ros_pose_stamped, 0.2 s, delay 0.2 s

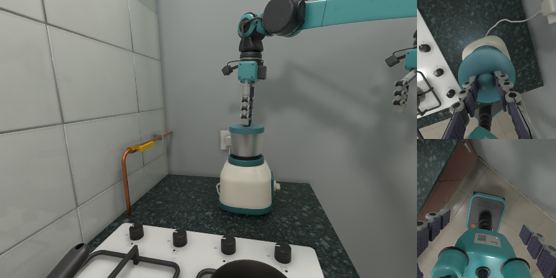R 422 79 301, 0 0 -100, 0 -100 0, 116. L 586 506 289, 3 5 -100, 82 -57 0, 29. Camera -31 744 361, 96 -18 -20, -19 -98 -3
right_pose: {position: {x: 0.4223, y: 0.0786, z: 0.3007}, orientation: {x: 1.000, y: 0.001, z: 0.000, w: 0.000}}
right_gripper: {position: 0.1160}
left_pose: {position: {x: 0.5860, y: 0.5055, z: 0.2888}, orientation: {x: -0.886, y: -0.463, z: -0.026, w: 0.013}}
left_gripper: {position: 0.0295}

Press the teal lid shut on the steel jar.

right_pose: {position: {x: 0.4233, y: 0.0795, z: 0.3006}, orientation: {x: 1.000, y: 0.000, z: 0.000, w: 0.001}}
left_pose: {position: {x: 0.5885, y: 0.5069, z: 0.2715}, orientation: {x: -0.886, y: -0.463, z: -0.023, w: 0.012}}
left_gripper: {position: 0.0195}
